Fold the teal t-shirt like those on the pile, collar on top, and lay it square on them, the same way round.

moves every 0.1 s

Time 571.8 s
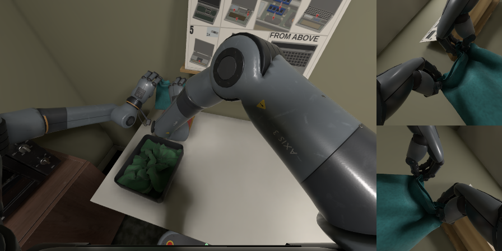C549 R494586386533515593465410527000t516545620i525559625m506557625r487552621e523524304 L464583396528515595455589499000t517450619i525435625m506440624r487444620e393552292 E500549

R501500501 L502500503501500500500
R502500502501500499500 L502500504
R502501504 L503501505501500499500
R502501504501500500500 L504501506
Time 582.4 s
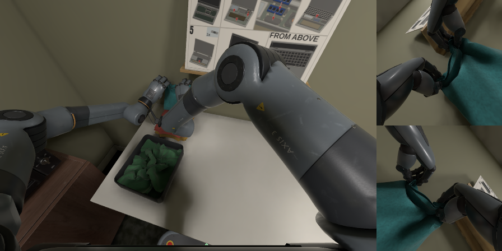C549 R500593393533526591468413536000t516545620i525559625m506557625r487552621e525527305 L471595406527526593452587490000t517450619i525435625m506441624r487444620e403558300 E500549

R497504491495499502500 L497504490495499502500
R497505491495500502500 L497503490494499501500
R498506491494500502500 L497504489494500501500
R498506491494499502500 L497505489494500502500
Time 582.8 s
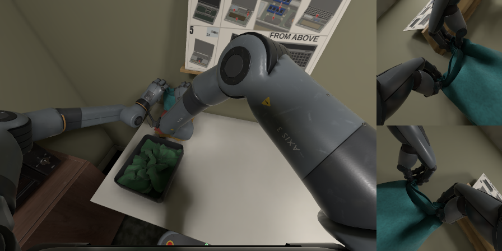C549 R499596389531534589470415543000t516545620i525559625m506557625r487552621e526524305 L470597402526534590450585482000t517450619i525435625m506441624r487444620e399556296 E500549

R498507491494499501500 L497505489494500502500
R498508491493500501500 L497505489494500502500
R497507491493500502500 L497505489494499502500e494491496
R497506492494499502500 L496505490494499502500e493491494
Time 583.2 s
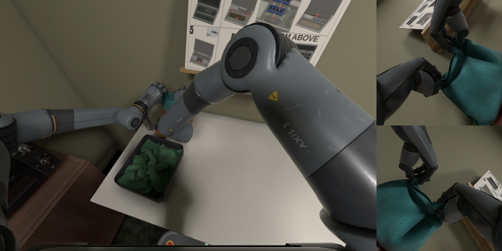C549 R498599386530542586471418550000t516545620i525559625m506557625r487552621e527522305 L469600398524542588448582475000t517450619i525435625m506441624r487444620e395553294 E500549

R498507492494499502500 L497505490494500502500
R498507492494500502500 L497506490494500502500
R498508492494500502500 L498506490494500502500
R498508492494499502500 L497505491494499502500
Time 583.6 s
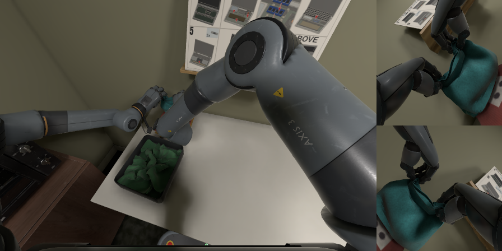C549 R496603382528550582474422557000t516545620i525559625m506557625r487552621e529521305 L467603393522550584446578468000t517450619i525435625m506441624r487444620e392551291 E500549

R498507493494499502500 L497505491494500502500
R498506493494500501500 L497506491494500502500
R498507493494500501500 L498506492494500502500
R498507494495500502500 L498506492494499502500
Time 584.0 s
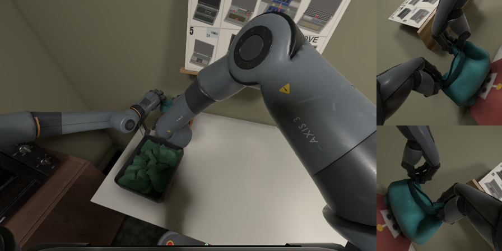C549 R495607378526559577475428564000t516545620i525559625m506557625r487552621e530519305 L466606389520559578444572460000t517451620i525435625m506441624r487444620e390549289 E500549

R499507494495499502500 L498504493495499501500
R499506494495499501500 L498505493495500501500
R499505495495500501500 L498505494496500501500
R499505496496500501500 L498504494496500501500
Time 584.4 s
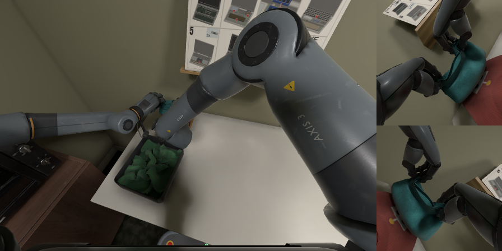C549 R494609376524565572476432569000t516545620i525559625m506557625r487552621e531519305 L465609386519565574443568454000t517451620i525435625m506441624r487444620e388548287 E500549

R499504497
L500500499
R500500500
hold
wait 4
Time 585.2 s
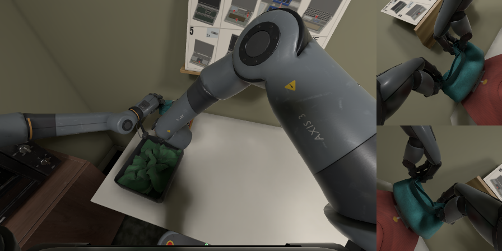C549 R494611375523566571476433570000t516545620i525559625m506557625r487552621e532519305 L464610385518567572443567453000t517451620i525435625m506441624r487444620e388548287 E500549

R500501499498500501500 L500501498499500501500
R500503497497500501500 L499503497497500501500
R500504496496500501500 L499503496496500501500
R499505496496500501500 L499504495496500501500
